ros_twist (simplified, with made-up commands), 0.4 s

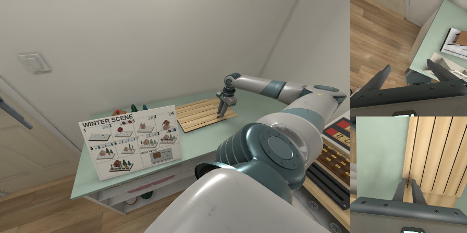R 293 -735 53, 0 0 -100, 91 -41 0, 22. L 684 160 308, 0 1 -100, 9 -100 -1, 128. Base. Head -47 44. Camera 110 -63 629, 49 -52 -70, -73 -68 0

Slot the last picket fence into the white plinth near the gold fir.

right_twist: {linear: {x: -0.001, y: 0.002, z: -0.025}, angular: {x: 0.00, y: 0.00, z: 0.00}}
right_gripper: {position: 0.022}
left_twist: {linear: {x: 0.000, y: 0.000, z: 0.000}, angular: {x: 0.00, y: 0.00, z: 0.00}}
left_gripper: {position: 0.128}
cmd_vel: {linear: {x: 0.000, y: 0.000}, angular: {z: 0.000}}
head: {pan: 0.00, tilt: 0.00}
